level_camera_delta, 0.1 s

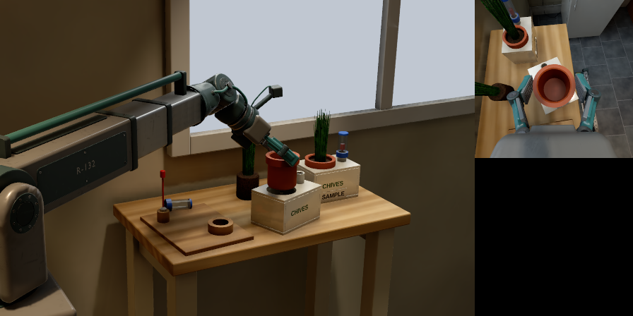R 114 556 1669, 68 67 31, 42 -1 -91, 74. Camera 723, 1 32 95, 100 -2 0

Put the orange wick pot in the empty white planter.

R500520499500500500497
